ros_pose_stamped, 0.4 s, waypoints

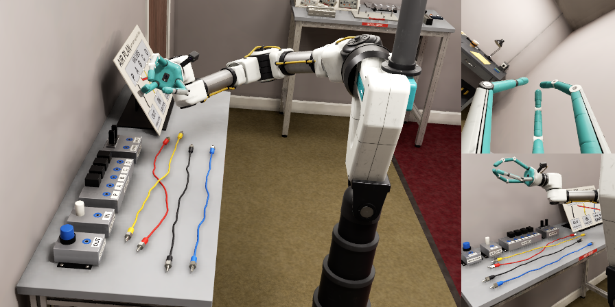R 532 92 422, 3 97 24, 95 -11 30, 23, tips 0 -32 199, 10 6 199, -10 6 199. Base. Camera 284 1252 894, 5 -88 -47, -99 -9 7
pose: {position: {x: 0.5322, y: 0.0924, z: 0.4216}, orientation: {x: -0.370, y: -0.494, z: -0.645, w: 0.450}}
gripper: {position: 0.0231}
thumb: {thumb_x: 0.0000, thumb_y: -0.0315, thumb_z: 0.1993}
index: {index_x: 0.0096, index_y: 0.0057, index_z: 0.1993}
middle: {middle_x: -0.0096, middle_y: 0.0058, middle_z: 0.1993}
base: {forward: 0.0000, left: 0.0000, turn_left: 0.000}

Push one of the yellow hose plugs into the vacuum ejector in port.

pose: {position: {x: 0.6248, y: 0.0198, z: 0.3751}, orientation: {x: -0.534, y: -0.304, z: -0.629, w: 0.475}}
gripper: {position: 0.0227}
thumb: {thumb_x: 0.0000, thumb_y: -0.0316, thumb_z: 0.1992}
index: {index_x: 0.0093, index_y: 0.0057, index_z: 0.1992}
middle: {middle_x: -0.0093, middle_y: 0.0057, middle_z: 0.1992}
base: {forward: 0.0000, left: 0.0004, turn_left: 0.000}
